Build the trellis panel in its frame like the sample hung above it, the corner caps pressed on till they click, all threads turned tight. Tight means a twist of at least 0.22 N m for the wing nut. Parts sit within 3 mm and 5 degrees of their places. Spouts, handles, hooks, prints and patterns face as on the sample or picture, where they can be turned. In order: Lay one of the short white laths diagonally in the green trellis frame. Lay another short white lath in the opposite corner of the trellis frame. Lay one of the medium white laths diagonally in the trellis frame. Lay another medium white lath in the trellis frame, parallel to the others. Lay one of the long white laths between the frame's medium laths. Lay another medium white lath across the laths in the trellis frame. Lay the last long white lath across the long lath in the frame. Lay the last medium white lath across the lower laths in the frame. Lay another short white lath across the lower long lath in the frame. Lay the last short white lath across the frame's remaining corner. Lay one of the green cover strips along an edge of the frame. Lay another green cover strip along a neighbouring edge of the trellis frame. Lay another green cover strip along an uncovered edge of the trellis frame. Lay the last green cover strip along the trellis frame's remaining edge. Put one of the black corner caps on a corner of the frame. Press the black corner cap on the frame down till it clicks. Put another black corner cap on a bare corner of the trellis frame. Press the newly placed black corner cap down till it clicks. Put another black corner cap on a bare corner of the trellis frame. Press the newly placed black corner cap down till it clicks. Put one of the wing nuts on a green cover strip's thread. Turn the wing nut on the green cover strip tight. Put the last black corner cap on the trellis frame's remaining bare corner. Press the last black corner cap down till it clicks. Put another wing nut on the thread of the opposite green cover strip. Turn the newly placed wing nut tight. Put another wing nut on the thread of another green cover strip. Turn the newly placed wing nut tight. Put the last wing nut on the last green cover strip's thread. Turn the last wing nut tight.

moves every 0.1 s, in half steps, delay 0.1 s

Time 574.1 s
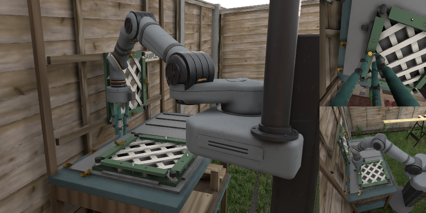C513 R459588527500600500581500558021e486482486

R454504519500498500500
R442518525
R448532523
R465542516
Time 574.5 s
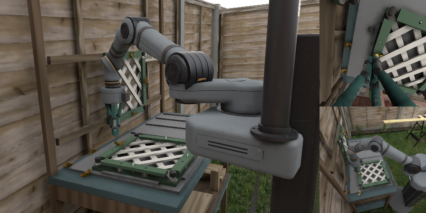C513 R450590530500600500581500559002e482486488

R480546510
R487548507
R487546507
R491538504
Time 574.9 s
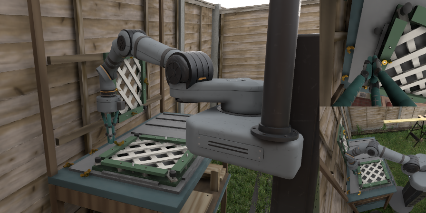C513 R446600532500600500581500559002e478496493

R492528503
R497516502
hold
R500500500
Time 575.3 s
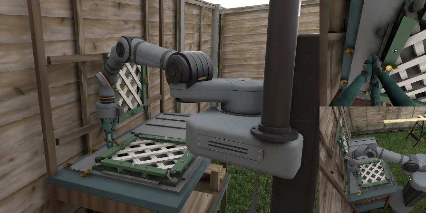C513 R445606533500600500581500559002e477501494

hold
hold
R500508500
R500518500
R501522502
